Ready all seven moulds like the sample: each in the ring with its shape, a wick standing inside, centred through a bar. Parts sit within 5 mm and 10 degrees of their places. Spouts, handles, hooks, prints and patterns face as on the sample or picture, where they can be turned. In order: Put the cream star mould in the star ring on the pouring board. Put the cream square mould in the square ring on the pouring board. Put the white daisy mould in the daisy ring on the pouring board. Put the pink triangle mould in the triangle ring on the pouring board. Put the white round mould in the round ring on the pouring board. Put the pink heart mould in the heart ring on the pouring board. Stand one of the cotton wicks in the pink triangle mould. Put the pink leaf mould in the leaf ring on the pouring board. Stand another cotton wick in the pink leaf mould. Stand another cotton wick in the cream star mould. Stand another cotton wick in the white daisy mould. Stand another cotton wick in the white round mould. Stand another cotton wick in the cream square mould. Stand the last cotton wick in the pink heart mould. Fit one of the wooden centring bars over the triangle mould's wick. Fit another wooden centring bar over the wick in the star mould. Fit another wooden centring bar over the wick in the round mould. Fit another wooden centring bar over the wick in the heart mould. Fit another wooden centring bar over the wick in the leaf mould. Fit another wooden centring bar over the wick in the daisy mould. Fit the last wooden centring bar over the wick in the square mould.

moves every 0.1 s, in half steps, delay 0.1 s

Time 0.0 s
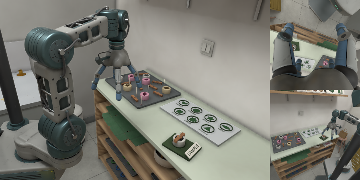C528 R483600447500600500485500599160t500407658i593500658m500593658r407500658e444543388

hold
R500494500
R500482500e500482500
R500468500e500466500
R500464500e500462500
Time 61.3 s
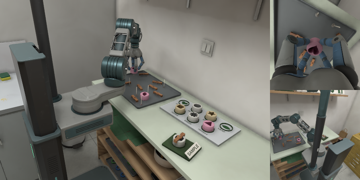C528 R507649616500600500596500526049t500465656i533500656m500533657r464500657e491561550

R557496439500462500500
R559498438498462501500
R559500438498462501500
R557500441500464500500
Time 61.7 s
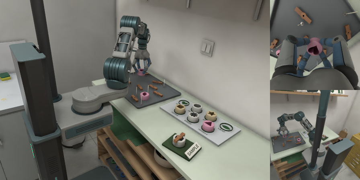C528 R518649605500600500587500549049t500465656i533500656m500533657r464500657e497557540

R557500441500464500500e532494453
R557498439498462501500
R559498438498462501500
R557500441500464500500
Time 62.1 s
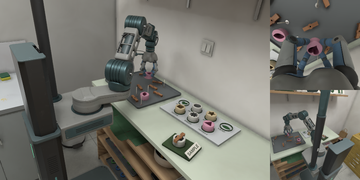C528 R532649591500600500568500573049t500465656i533500656m500533657r464500657e504556530

R557500441500464500500
R559498440499462498500
R557498439499462498500
R557500439500462500500
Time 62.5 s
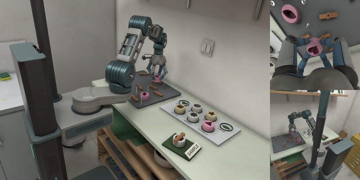C528 R543649580500600500548500587049t500465656i533500656m500533657r464500657e509554522

R557500439500464500500
R559500438498464501500
R557500441498462501500
R557500441500462500500
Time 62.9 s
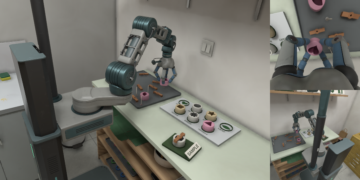C528 R555649567500600500523500597049t500465656i533500656m500533657r464500657e515555514

R557498441499462498500
R557498439499462498500
R557500439500462500500
R559502438500464500500
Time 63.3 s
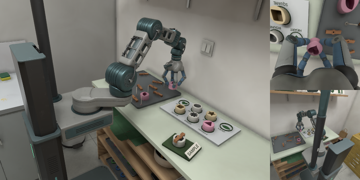C528 R567649554500600500495500600049t500465656i533500656m500533657r464500657e520556507

R561506438500470500500
R556514443499476498500e528520469
R541520456499484498500
R524522474
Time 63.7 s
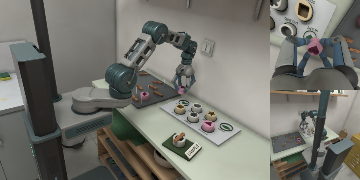C528 R580651541500600500473500596049t500465656i533500656m500533657r464500657e526559501

R510514491
Ri483500494
R499500498
R500500500500500500500
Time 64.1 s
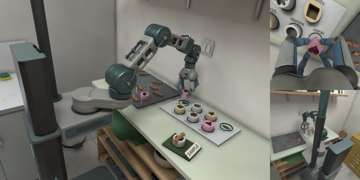C528 R581653539500600500473500596049t500465656i533500656m500533657r464500657e527560501

hold
hold
R498518501
R497538503
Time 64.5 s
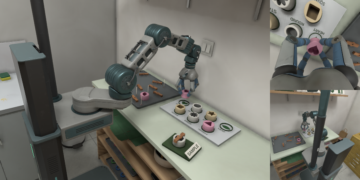C528 R581655540500600500473500596049t500465656i533500656m500533657r464500657e527561501

R499550502
R499550502
R500540500
R500528500t500508497i488500496m500486495r514500495
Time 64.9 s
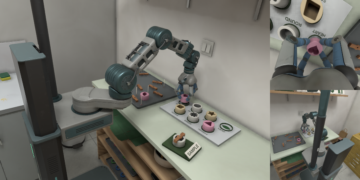C528 R581664540500600499473501596049t500465656i533500656m500533657r464500657e530565503

R500512500t500503499i496500499m500495499r505500499
Rt500499500i501500500m500501500r499500500
Rt500497500i503500500m500503500r497500500
Rt500495500i505500500m500505500r495500500
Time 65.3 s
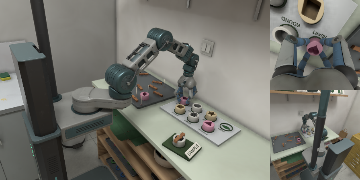C528 R581666540500600500473500596053t500464657i535500657m500535657r463500657e530565503

Rt500493500i508500500m500509500r493500500
hold
Rt500497501m500504500r498500501
hold
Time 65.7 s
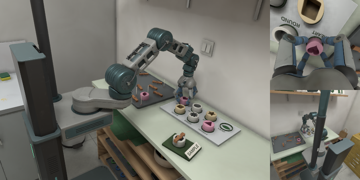C528 R581666540500600500473500596069t500456657i543500657m500544657r456500657e530565503

hold
R500478500i501500501
R498454501t500506500i495500501m500494500r507500500
R491428505500506500500t500512500i489500500m500488500r513500499
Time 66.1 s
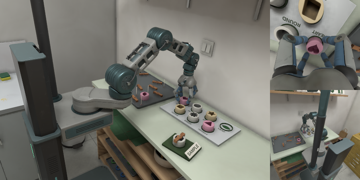C528 R581662540500600500473500596066t500457658i543500658m500542657r458500658e529563503

R479418513500514500500t500512500i488500500m500488500r513500500
R451436531501524502500t500512500i488500500m500488500r513500500
R422466546501532502500t500512500i488500500m500488500r512500500
R406488555500536500500t500511500i488500500m500488500r511500500
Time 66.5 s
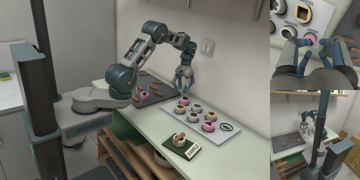C528 R571649546500600500489500599035t500474658i528500658m500528658r474500658e521555503

R403496559500538500500t500506500i495500500m500495500r506500500
R405500558501538502500t500504500i495500500m500495500r504500500
R405500558501538502500t500504499i495500498m500495498r505500498
R403500559501538502500t500501500i497500500m500498500r501500500e461490522
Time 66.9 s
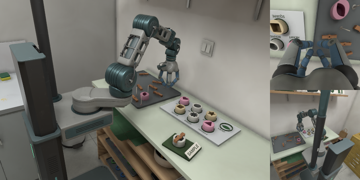C528 R548649559500600500520500598018t500482657i519500657m500519657r482500657e511550508

R403500559501538502500
R409504552501534502500
R418508548501528502500
R441514534500518500500
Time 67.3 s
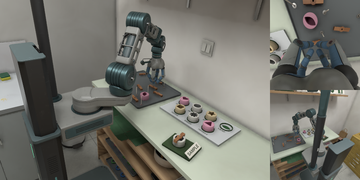C528 R531650569500600500540500592019t500481658i519500658m500520658r481500658e503548513

R465516521500508500500
R484512509
R493504506501500502500
hold
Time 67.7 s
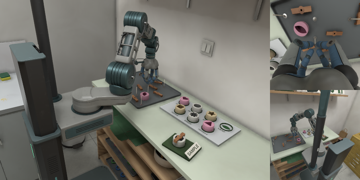C528 R526652572500600500544500590019t500481658i519500658m500520658r481500658e501549516

R502500499
hold
hold
R499514498
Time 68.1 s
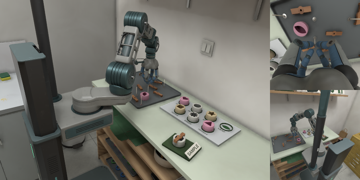C528 R527652572500600500544500590019t500481658i519500658m500520658r481500658e502549516

R499528498
R499538498
R500538500t500505500i495500500m500495500r505500500
R500532500
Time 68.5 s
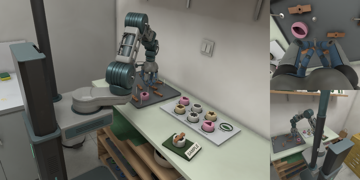C528 R526660572500600500543500590015t500484658i517500658m500517658r483500658e503551519

R500524500t500506500i494500500m500495500r506500500
Rt500506500i494500500m500495500r506500500
Rt500506500i494500500m500495500r506500500
Rt500506500i494500500m500495500r506500500
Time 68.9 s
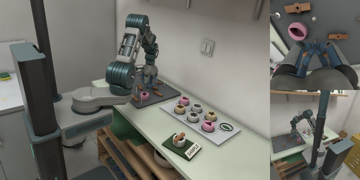C528 R526662572500600500543500590005t500489659i512500658m500513658r488500658e503552520

Rt500506499i493500499m500494499r506500499
Rt500504498i496500498r504500498
Rt500507497i492500496m500492496r510500495
R500496500t500510495i487500492m500486492r515500492
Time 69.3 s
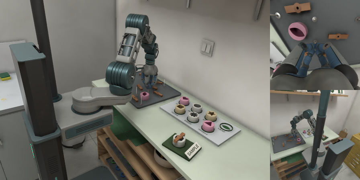C528 R526662572500600500543500590000t500492658i509500658m500511658r490500659e503552520

R500480500t500512494i483500490m500483490r518500490
R500460500m500483490
R503432497t500510494
R509418489
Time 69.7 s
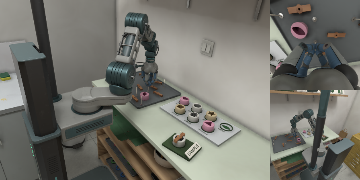C528 R527654572500600500543500590000t500494658i508500658m500510658r492500658e502549517

R528432462
R551458433
R566482415
R567494411
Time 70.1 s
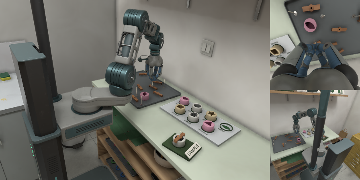C528 R536644560500600501544500590000t500494658i508500658m500510658r492500658e503545505

R568500413
R567502411
R569500410e522504449
R569500410e522506449
